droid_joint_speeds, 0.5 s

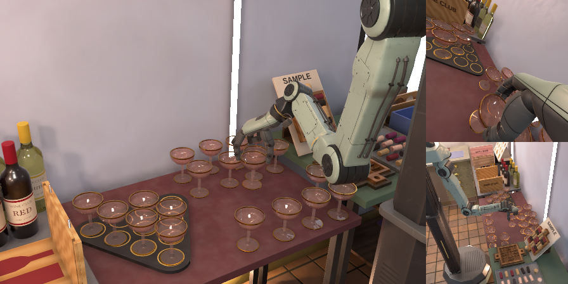R joints 18 8 97 31 -86 -56, 574 -40 893, 0 -1 -100, 75 66 -1, 77, tips 20 9 149, 31 105 150, 8 105 150, -13 51 68. Torso joints 748. Base. Camera -546 779 1638, 77 -45 -45, -50 -87 2

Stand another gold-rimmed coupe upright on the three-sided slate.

[-0.54, -0.10, 0.13, -0.22, 0.21, 0.48, 0.46, 0.000, 0.000, 0.000, 0.000, 0.000, 0.000, 0.000, 0.000, 0.000, 0.000, 0.000, 0.000, 0.000, 0.000, 0.000, 0.000]
